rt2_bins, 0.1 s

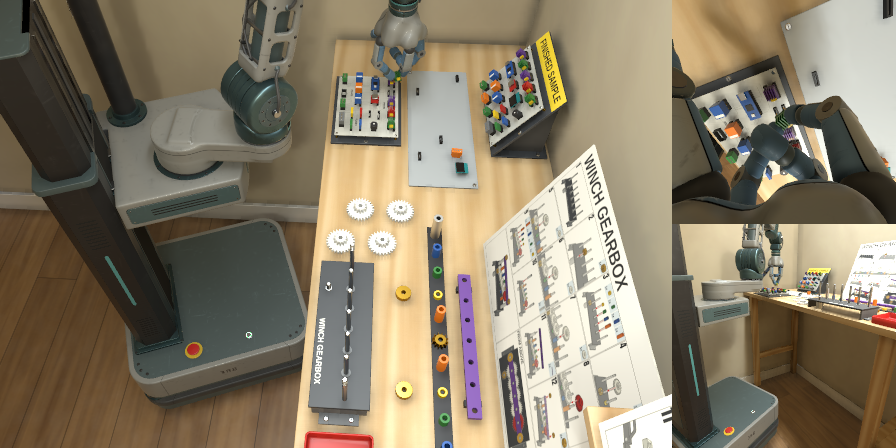R 546 56 876, 0 0 -100, 7 -100 0, 84, tips 0 -126 136, 14 0 156, 0 -23 110, -14 0 156. Base. Camera 114 -912 1725, 17 57 -81, 96 -29 -1

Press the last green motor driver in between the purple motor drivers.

0 126 127 128 128 128 114 121 128 128 128 128 128 128 128 128 128 128 128 128 128 128 128
